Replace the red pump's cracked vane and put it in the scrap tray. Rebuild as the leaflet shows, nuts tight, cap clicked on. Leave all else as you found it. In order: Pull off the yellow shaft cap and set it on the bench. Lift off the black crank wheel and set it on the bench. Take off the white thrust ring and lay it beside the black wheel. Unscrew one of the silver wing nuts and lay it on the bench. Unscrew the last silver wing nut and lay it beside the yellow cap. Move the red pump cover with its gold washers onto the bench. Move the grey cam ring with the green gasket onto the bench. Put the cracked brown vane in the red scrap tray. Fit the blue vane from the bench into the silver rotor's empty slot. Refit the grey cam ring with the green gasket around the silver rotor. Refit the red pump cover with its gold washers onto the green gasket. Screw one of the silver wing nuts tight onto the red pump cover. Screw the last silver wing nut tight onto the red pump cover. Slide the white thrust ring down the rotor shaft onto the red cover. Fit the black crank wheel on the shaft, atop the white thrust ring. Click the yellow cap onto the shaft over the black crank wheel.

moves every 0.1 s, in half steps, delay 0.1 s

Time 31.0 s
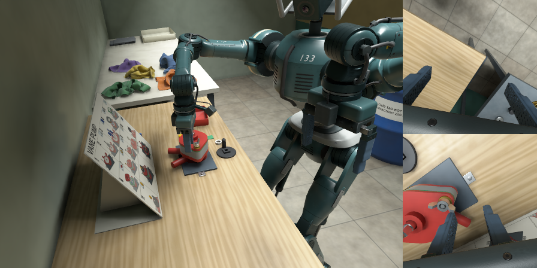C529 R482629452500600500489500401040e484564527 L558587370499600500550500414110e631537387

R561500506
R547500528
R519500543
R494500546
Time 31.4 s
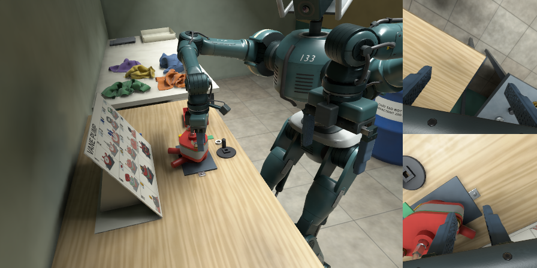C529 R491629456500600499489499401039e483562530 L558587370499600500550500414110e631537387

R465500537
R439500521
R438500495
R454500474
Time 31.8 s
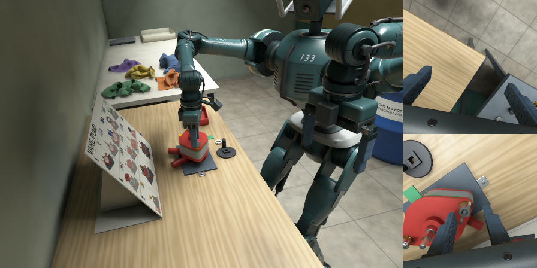C529 R482629461500600500489500401040e482564535 L558587371499600500550500414110e631537387

R484500457
R505498452
R534498461
R559500480e509486481
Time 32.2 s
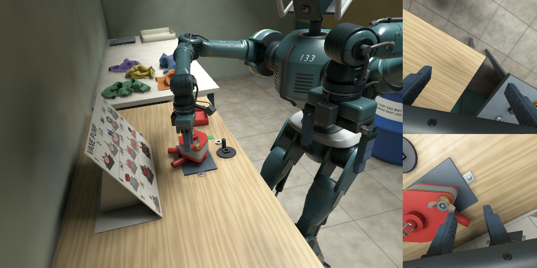C529 R482629452500600500489500401040e484564527 L558587370499600500550500414110e631537387

R561500506
R547500528
R516500543
R495500548
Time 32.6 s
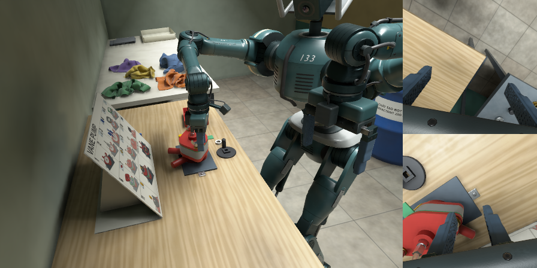C529 R491629456500600499489499401039e483562530 L558587370499600500550500414110e631537387

R478500535
R467502519
R473510510
R486520512500504500500
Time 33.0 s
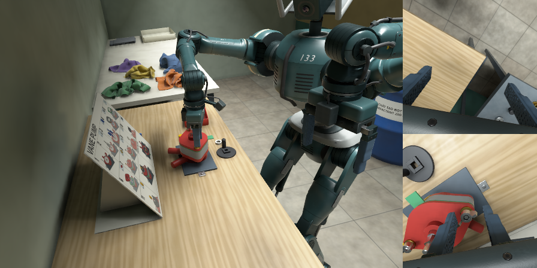C529 R486629461500600500489500401040e482563536 L558587370499600500550500414110e631537387

R500518510500536500500
R501508504500576500500
R500502500500570500500
R500500500500532500500e503488498
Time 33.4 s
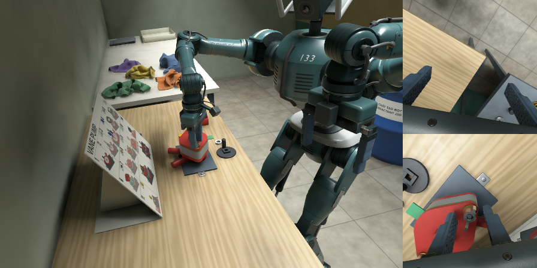C529 R486632462500600500451500413040e482563537 L558587370499600500550500414110e631537387

hold
hold
R500500500500498500469
R500500500500496500500
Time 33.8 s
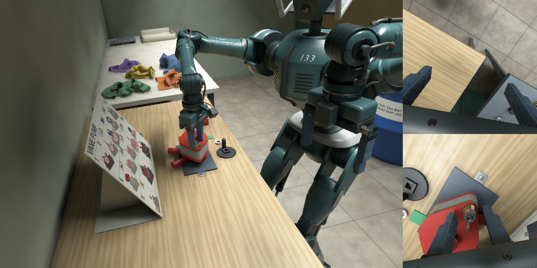C529 R486632463500600500450500413035e482562536 L558587370499600500550500414110e631537387

R500500500500484500500
R500498500500470500500
R500496500500464500500
R500494500500464500500
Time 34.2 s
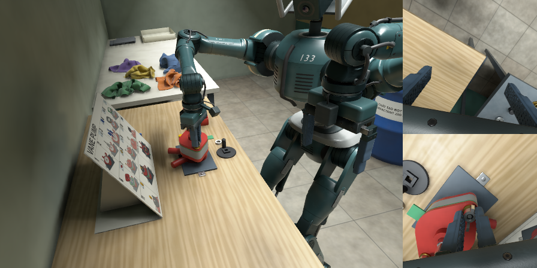C529 R486631463500600500466500406017e482562537 L558587370499600500550500414110e631537387

R500496500500478500500
R500498500500492500500
hold
hold
R499470498
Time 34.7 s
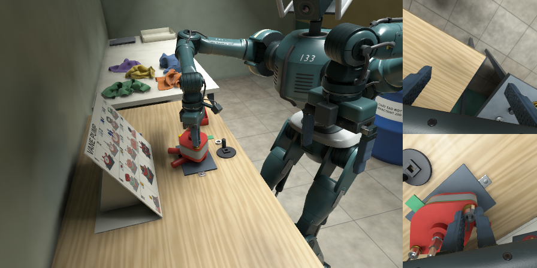C529 R486631463500600500476500403017e482563537 L558587370499600500550500414110e631537387

R496448491
R481470467
R468514444
R463550438
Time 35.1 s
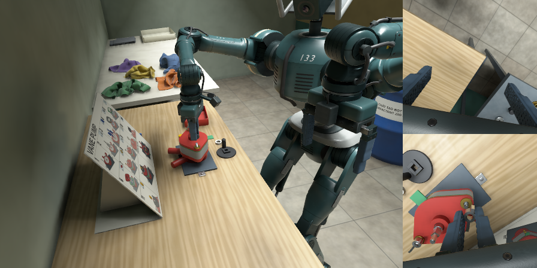C529 R484625458500600500476500403017e483562531 L558586371499600500550500414110e631537387

R467566443
R471578449
R474584453
R477584460500500503500
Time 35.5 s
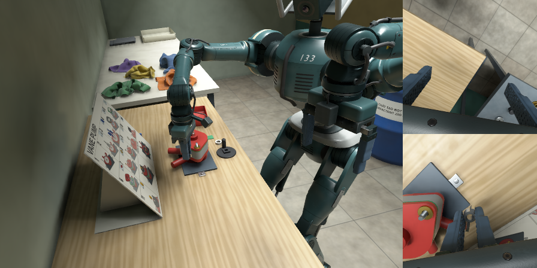C529 R477639446501600500476500403017e485572518 L558587370499600500550500414110e631537387

R481580467
R488562479
R493546490
R495524496
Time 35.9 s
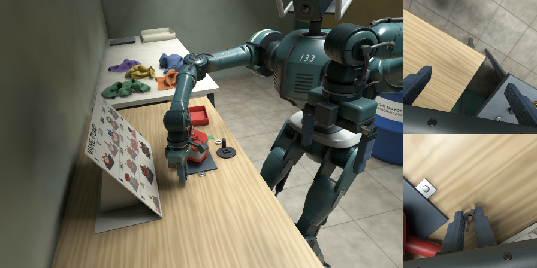C529 R474654440500600500475500403017e488581512 L558587370499600500550500414110e631537387

R499508498
hold
hold
R500502500500500500515
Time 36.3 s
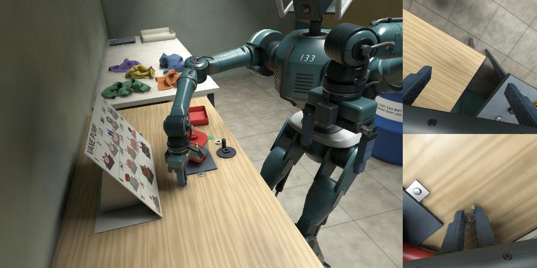C529 R473656440500600500476500403017e488582511 L558587370499600500550500414110e631537387

hold
hold
hold
R502478503500504500500
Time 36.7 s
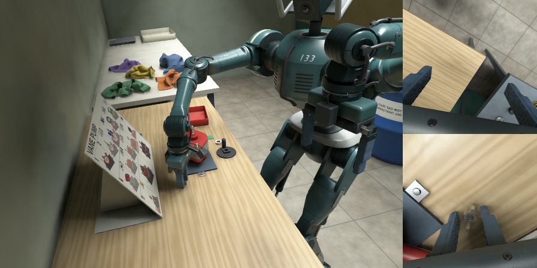C529 R473656440500600500476500403032e488582511 L558587370499600500550500414110e631537387

R501438509500510500500
R501406526500520500500e485436538
R505402548500532500500e480428558
R507410569500544500500
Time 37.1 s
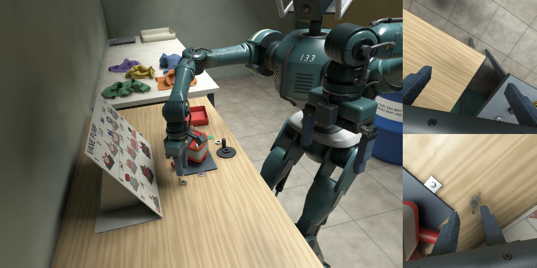C529 R474640446499600500462500407032e486571519 L558587370499600500550500414110e631537387

R508416580499550498500
R508422587500552497500
R510430591502554499500
R510438596502556499500
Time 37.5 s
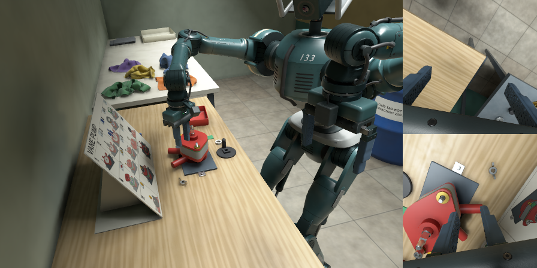C529 R476623463500600500431499427032e482559538 L558587370499600500550500414110e631537387

R511446602500556500500
R510462608500554500500e510472608
R510484611502550499500e516484609
R510522596500544497500
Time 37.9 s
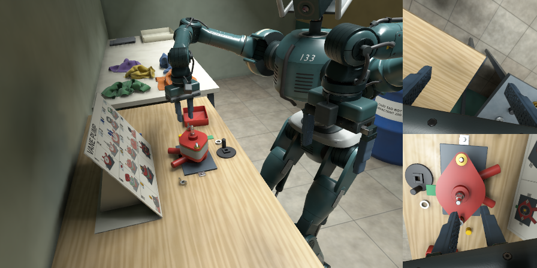C529 R478615485499600500409499458032e484554560 L558587370499600500550500414110e631537387

R508568566500536497500
R504588534502524499500
R502580513
R500554503500502500477
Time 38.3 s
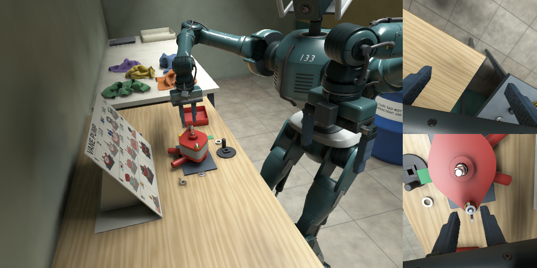C529 R479630494500600500403500476032e484560568 L558587370499600500550500414110e631537387

R500524500
R500506500
hold
hold
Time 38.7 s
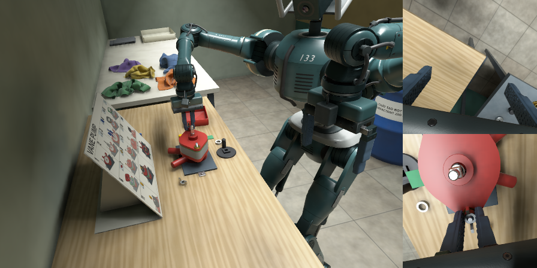C529 R478633494500600500403500476017e484562568 L558587370499600500550500414110e631537387

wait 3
R503500500500454500500
R503500500502410499500e499502498
R501500502502388499500
R500500500502386499500
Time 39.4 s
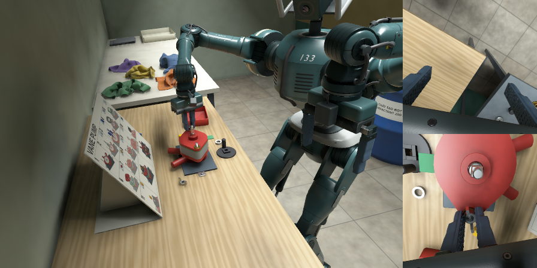C529 R479633494500600500427500432017e483562568 L558587370499600500550500414110e631537387

R500500500500386497500e499506498
R500500500500396497500
R499500498500434500500
R499500498500474500500
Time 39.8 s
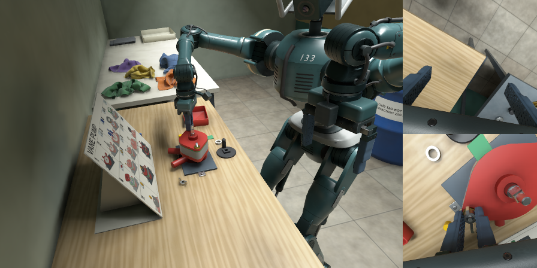C529 R479633495500600500488500401017e483564568 L558587371499600500550500414110e631537387

hold
hold
R499500498500502500523
hold
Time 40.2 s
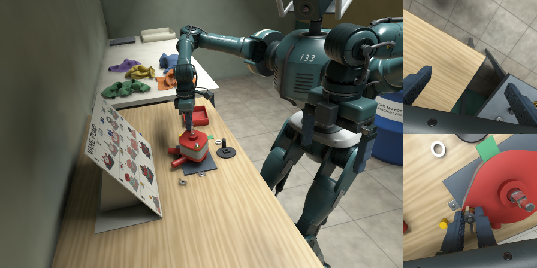C529 R479633495500600500490500401020e483564568 L558587371499600500550500414110e631537387

hold
hold
hold
hold
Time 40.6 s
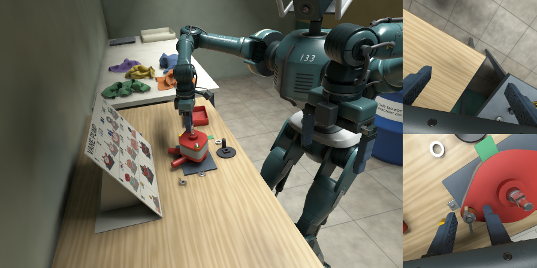C529 R479633494500600500489500401040e483564568 L558587370499600500550500414110e631537387

R500498500
R500488500
R501478502
R513482505
R528492512
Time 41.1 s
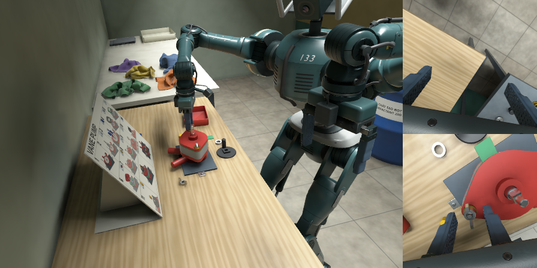C529 R480630495500600500489500401040e484563569 L558587370499600500550500414110e631537387

R533500523
R527500535
R510500542
R490500544
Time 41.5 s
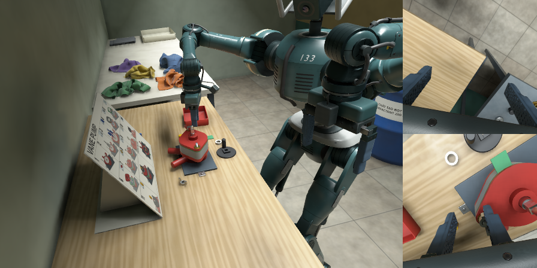C529 R484630501499600499489499401040e486564576 L558587370499600500550500414110e631537387

R461500535
R438500517e503500508
R441500490
R460500467
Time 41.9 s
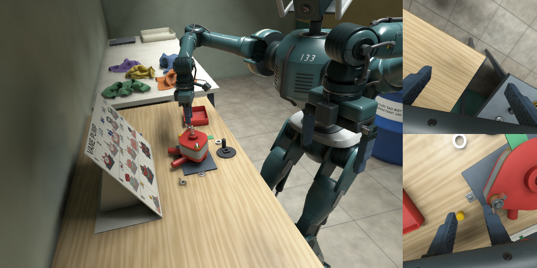C529 R475630505500600500489500401040e487564578 L558586371499600500550500414110e631537387

R488500455
R509498454
R540498467
R563500485
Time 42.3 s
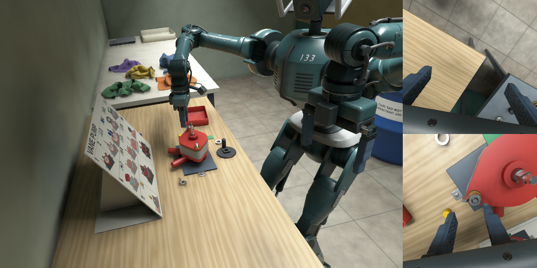C529 R478630496500600500489500401040e484563571 L558587370499600500550500414110e631537387

R559500510
R539500531e512496531
R511500544
R490500544
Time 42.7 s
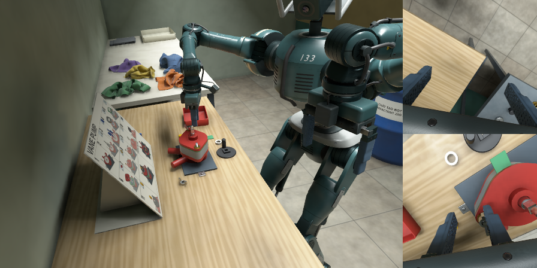C529 R484630502500600500489500401040e486563576 L558587370499600500550500414110e631538387

R458500535
R438500517
R441500490
R461500469
